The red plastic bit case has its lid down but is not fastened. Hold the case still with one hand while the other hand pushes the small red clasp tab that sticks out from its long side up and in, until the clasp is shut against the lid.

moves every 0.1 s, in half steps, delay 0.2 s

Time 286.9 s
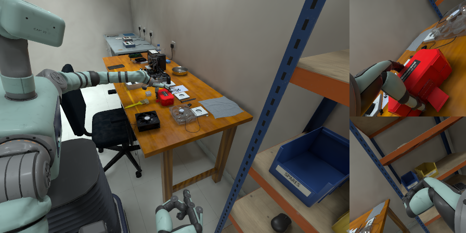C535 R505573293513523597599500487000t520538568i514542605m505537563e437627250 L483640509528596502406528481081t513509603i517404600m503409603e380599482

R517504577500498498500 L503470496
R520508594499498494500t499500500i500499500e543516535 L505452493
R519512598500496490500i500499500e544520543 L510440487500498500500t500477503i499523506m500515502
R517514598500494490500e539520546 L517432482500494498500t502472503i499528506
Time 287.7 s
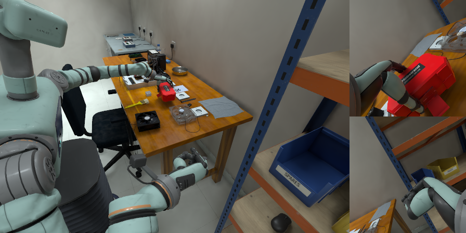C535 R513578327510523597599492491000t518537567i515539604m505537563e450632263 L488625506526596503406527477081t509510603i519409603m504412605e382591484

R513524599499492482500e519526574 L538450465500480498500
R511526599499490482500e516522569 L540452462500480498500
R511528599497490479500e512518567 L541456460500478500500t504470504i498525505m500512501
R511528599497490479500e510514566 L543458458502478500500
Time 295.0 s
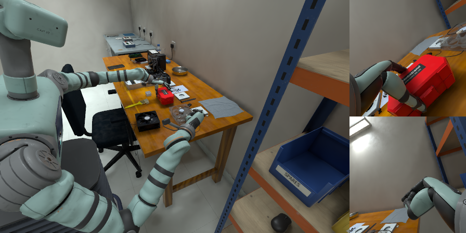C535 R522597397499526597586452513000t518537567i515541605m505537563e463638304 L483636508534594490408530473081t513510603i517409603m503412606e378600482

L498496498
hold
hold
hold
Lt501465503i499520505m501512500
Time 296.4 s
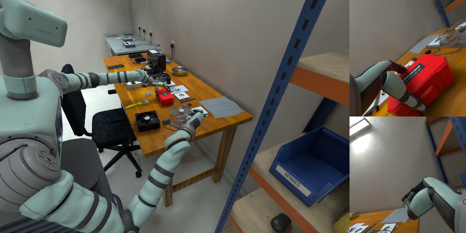C535 R522597397499525597586452513000t518537567i515541605m505537563e463638304 L483638509533594490408529473081t513511603i517408603m503411605e378601482

Lt500499500i500496498m500497498
Lt500506496i500491494m500491494
Lt500512492i500486489m501486490
Lt499518487i500483486m501482486
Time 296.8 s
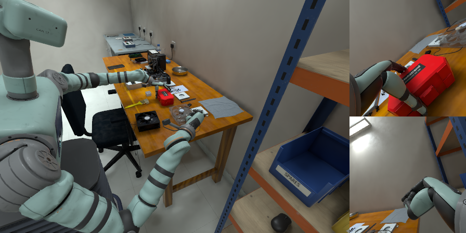C535 R522597397499525597586452513000t518537567i515541605m505537563e463638304 L483638509533594489408529473081t513515602i517406602m503408604e379601482

Lt499514488i500489490m501489491
Lt500507493i501495495m500494496
hold
L498486498
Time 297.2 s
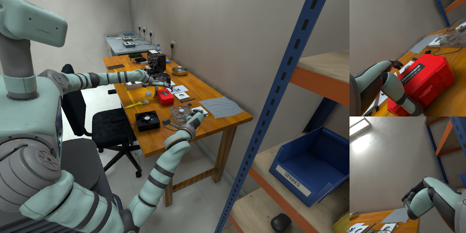C535 R522597397499525597586452513000t518537567i515541605m505537563e463638304 L483638509533594489408529473081t513530591i517391590m504391591e379601482

L498470498
L496446497
L492422497
L486408498
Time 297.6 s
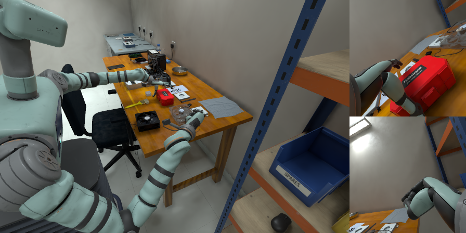C535 R522597397499525597586452513000t518537567i515541605m505537563e463638304 L483636509533594490408529473081t513532588i518390590m503389591e378600482

L481404495
L475414490
L468434487
L470460487
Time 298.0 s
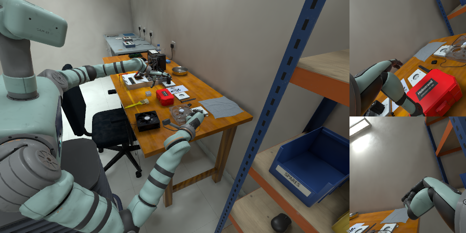C535 R522597397499525597586451513000t518537567i515541605m505537563e463638304 L481617509533594490408529473081t513532588i518390590m503389591e375590485

L485482492
hold
L500496498
R500496498
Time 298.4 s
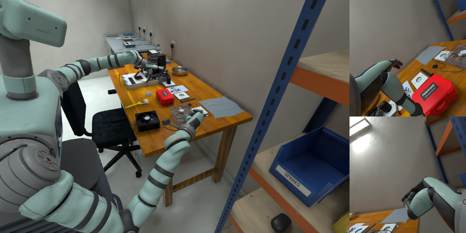C535 R522597397499525597586451513000t518537567i515541605m505537563e463638304 L475608507533594490408530473081t513532588i518390590m503389591e369584486

hold
hold
hold
hold
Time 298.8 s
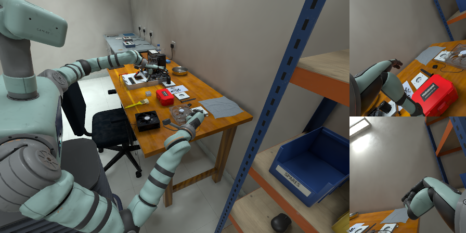C535 R522597397499525597586452513000t518537567i515541605m505537563e463638304 L476608507533594490408529473081t513532588i518390590m503389591e369584486

hold
hold
hold
hold
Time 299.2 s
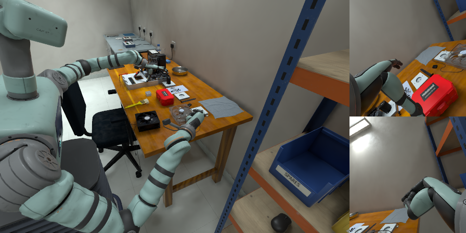C535 R522597397499525597586452513000t518537567i515541605m505537563e463638304 L475608507533594490408529473081t513532588i518390590m503389591e369584486

hold
hold
hold
hold
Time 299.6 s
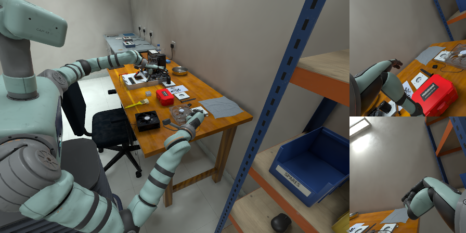C535 R522597397499525597586452513000t518537567i515541605m505537563e463638304 L476608507533594490408529473081t513532588i518390590m503389591e369584486

done
